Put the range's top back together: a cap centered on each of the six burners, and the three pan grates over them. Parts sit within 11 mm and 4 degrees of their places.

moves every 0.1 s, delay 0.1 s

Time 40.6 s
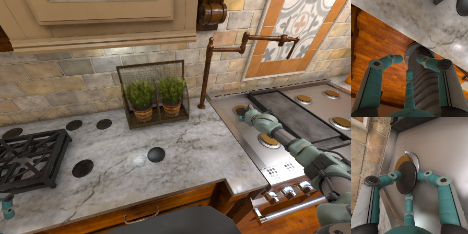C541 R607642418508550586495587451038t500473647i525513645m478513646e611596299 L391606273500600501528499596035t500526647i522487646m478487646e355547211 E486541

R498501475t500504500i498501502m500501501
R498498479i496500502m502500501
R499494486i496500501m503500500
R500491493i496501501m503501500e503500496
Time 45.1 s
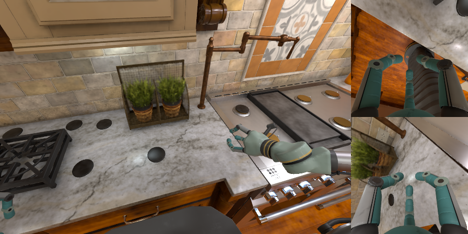C541 R561615352464553577522585452030t500477647i520512647m480511647e638555275 L391606273500600501528499596035t500526647i522487646m478487646e355547212 E486541

hold
hold
hold
B498502501
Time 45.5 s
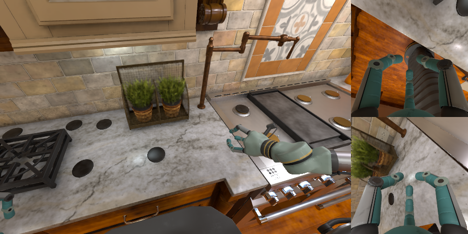C541 R561615352464553577522585452030t500477647i520512647m480511647e638554275 L391606273500600501528499596035t500526647i522487646m478487646e355547212 E486541

B494507506
B486515512
B478524518
B471532524
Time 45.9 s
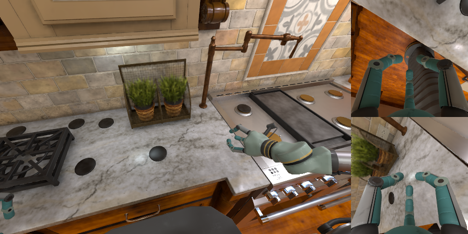C542 R561616351463553576522585452030t500477647i520512647m480511647e635554272 L390606272499600500528500596035t500526647i522487646m478487646e353547206 E486541

B465539529
B460544534
B456549537
B453551540
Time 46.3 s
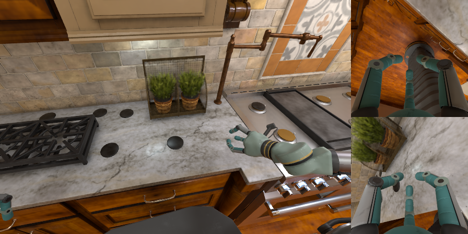C541 R561615351464553577522585452030t500477647i520512647m480511647e636554274 L390606272500600501527499596035t500526647i522487646m478487646e353548206 E486541

B451552540
B451552540
B452551540
B455548538
